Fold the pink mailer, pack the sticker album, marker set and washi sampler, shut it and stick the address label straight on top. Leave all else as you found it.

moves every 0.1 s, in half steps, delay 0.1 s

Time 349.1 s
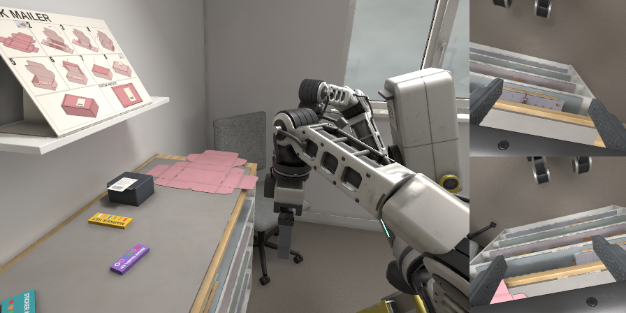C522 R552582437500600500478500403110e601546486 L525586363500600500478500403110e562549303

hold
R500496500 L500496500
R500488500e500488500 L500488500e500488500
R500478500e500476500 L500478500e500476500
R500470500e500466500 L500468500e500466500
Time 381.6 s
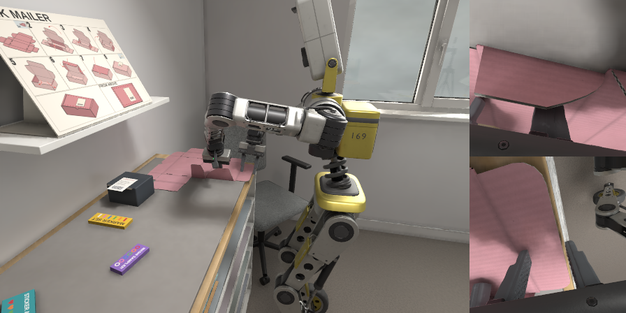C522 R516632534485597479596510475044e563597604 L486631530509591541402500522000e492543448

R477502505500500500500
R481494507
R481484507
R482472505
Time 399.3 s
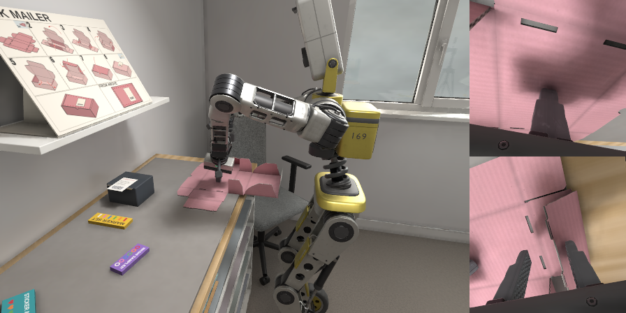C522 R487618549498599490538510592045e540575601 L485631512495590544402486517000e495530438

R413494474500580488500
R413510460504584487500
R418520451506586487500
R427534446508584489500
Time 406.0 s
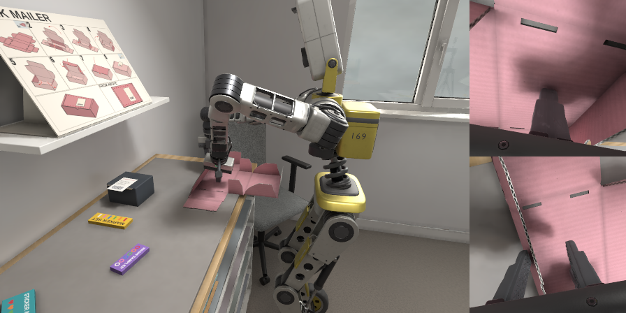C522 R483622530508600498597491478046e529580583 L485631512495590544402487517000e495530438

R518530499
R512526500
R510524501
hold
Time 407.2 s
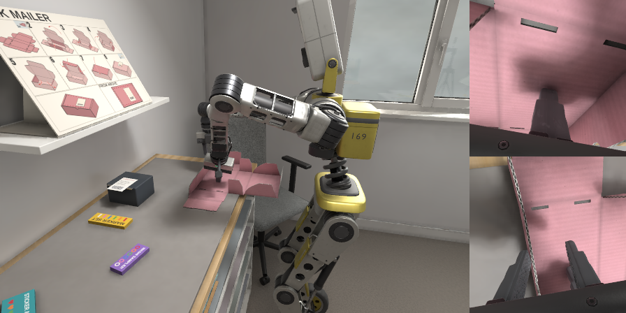C522 R476614535512599497599488500045e524568582 L485631512495590544402486517000e495530438

R447498562486410498460e492480489
R454508570484408500471
R464520574482410503500
R474530569481410505500
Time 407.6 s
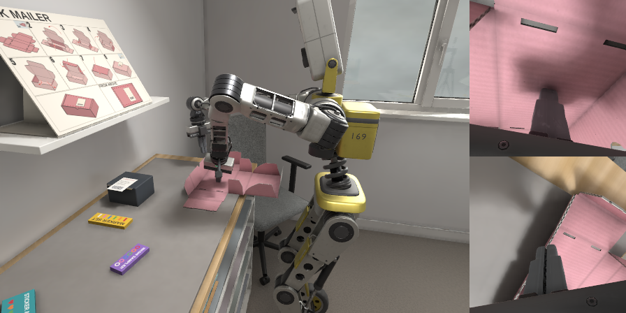C522 R466613550516599495577491563000e523564580 L485631512495590544402487517000e495530438

R481542549479410509500
R490550528479416509500
R505558509487448506500
R520562499496482503500
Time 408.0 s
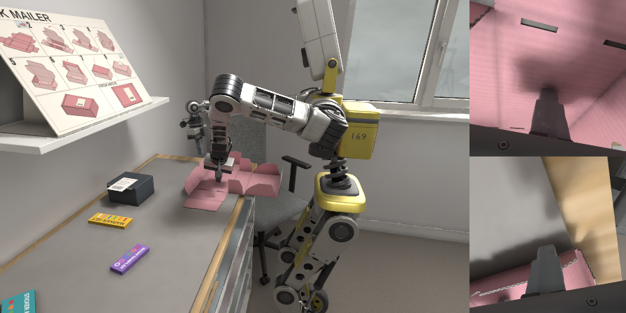C522 R463622559515598489526506596000e525568582 L485631512495590544402487517000e495530438

R532544495
R539520492502506500500
R551506488505538495500
R562504483509574493500
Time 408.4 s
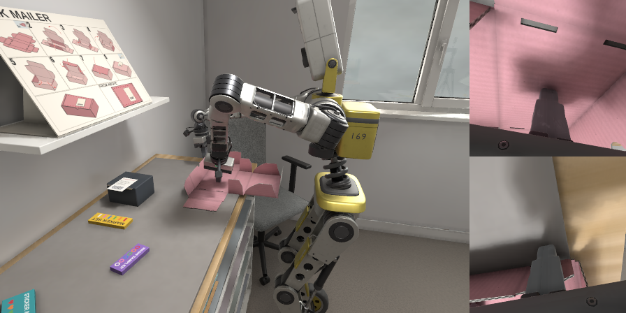C522 R471629557515598490528506596000e531573591 L485631512495590544402487517000e495530438

R556504466508592497500
R539504448502598502500
R513504437498602502500
R491502439494604501500
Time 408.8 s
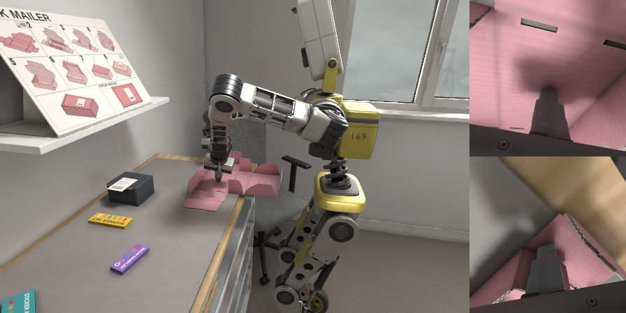C522 R482629548507599486583502555000e537577597 L485631512495590544402487517000e495530438

R477500451492606497500
R470502464491600493500
R470502476493564493500
R475504481495524497500
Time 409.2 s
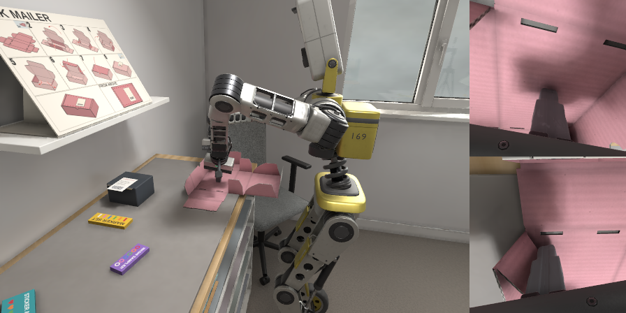C522 R478629538495598480599501484000e536580593 L485631512495590544402487517000e495530438

R494498458487508508500
R516494429477508520500 L500528500
R542504427477508522500 L499506496
R560518441483506521500 L497480490498502498540
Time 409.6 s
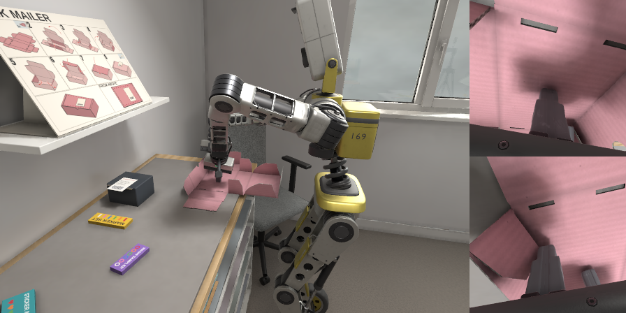C522 R479628527485594469596507475000e539585595 L485631512495590544402487517000e495530438

R545522463490504514500 L489464465499524506540e504516419
R518520485 L479460438500552514540e507554372
R505524495 L472470417499568518515e517576368
L468476406497576521500e528568389
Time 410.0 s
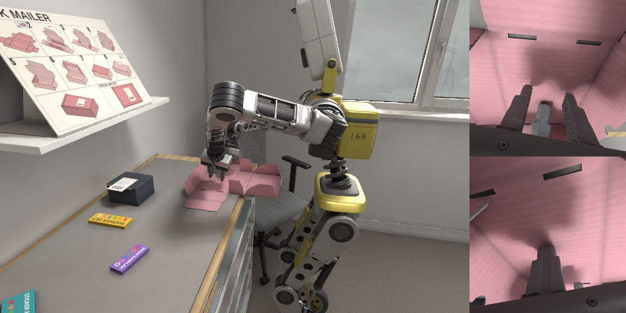C522 R486631521475590464595514471000e544589597 L482623503501590543411481542045e497540415

L469482397493580523500e532544416
L470490395489582524500e530520441
L472502395485582524500e524504460
L473516397481580525500
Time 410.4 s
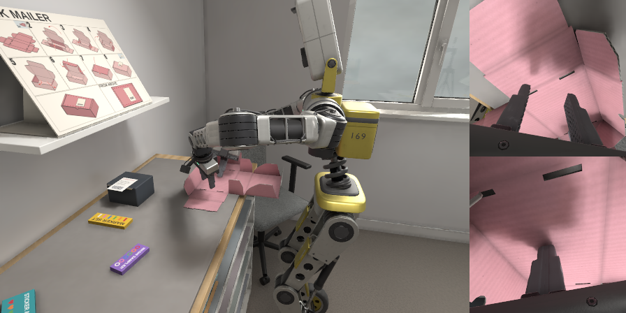C522 R486631521475590464595515471000e544589597 L475620480509594534455473585045e504546400

L477528410477580526500
L484542436475578524500
L489540463479562519500
L494522485488532512500
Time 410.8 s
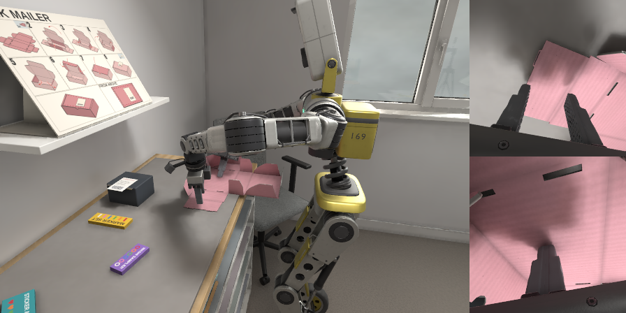C522 R486631521475590464595515471000e544589597 L471627463505599513514486598045e505547399

hold
L498502500500500500500
hold
hold
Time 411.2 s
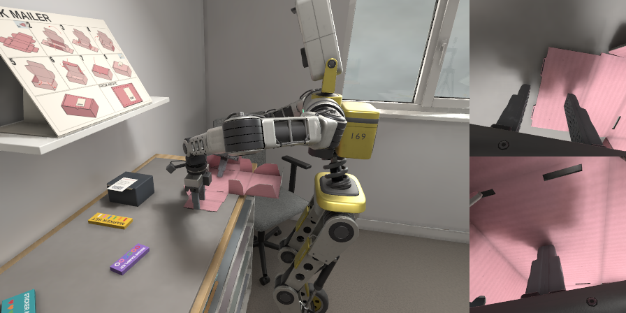C522 R486631521475590464595515471000e544589597 L471628461503600510523490597045e504547399

R503528495 L505516505
R503532495 L508528513
R503534495 L507522521
L504508526
